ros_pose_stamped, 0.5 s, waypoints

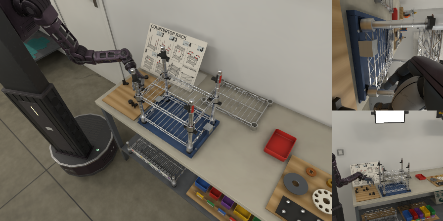R 44 -583 111, -71 1 -71, -14 -98 13, 14, tips 12 21 104, 13 58 105, 5 37 62, -8 33 55, -18 33 50. Base. Camera -734 -1003 934, 61 21 -76, 25 -97 -6
pose: {position: {x: 0.0437, y: -0.5828, z: 0.1107}, orientation: {x: 0.919, y: -0.092, z: -0.383, w: 0.031}}
gripper: {position: 0.0138}
thumb: {thumb_x: 0.0121, thumb_y: 0.0211, thumb_z: 0.1044}
index: {index_x: 0.0127, index_y: 0.0581, index_z: 0.1055}
middle: {middle_x: 0.0050, middle_y: 0.0369, middle_z: 0.0622}
ring: {ring_x: -0.0080, ring_y: 0.0334, ring_z: 0.0552}
little: {little_x: -0.0177, little_y: 0.0326, little_z: 0.0499}
base: {forward: 0.0000, left: 0.0000, turn_left: 0.000}

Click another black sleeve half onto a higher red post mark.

pose: {position: {x: 0.0075, y: -0.5698, z: 0.0770}, orientation: {x: 0.896, y: -0.226, z: -0.371, w: -0.093}}
gripper: {position: 0.0139}
thumb: {thumb_x: 0.0122, thumb_y: 0.0210, thumb_z: 0.1045}
index: {index_x: 0.0122, index_y: 0.0573, index_z: 0.1053}
middle: {middle_x: 0.0050, middle_y: 0.0370, middle_z: 0.0624}
ring: {ring_x: -0.0081, ring_y: 0.0334, ring_z: 0.0552}
little: {little_x: -0.0176, little_y: 0.0327, little_z: 0.0501}
base: {forward: 0.0000, left: 0.0001, turn_left: 0.000}
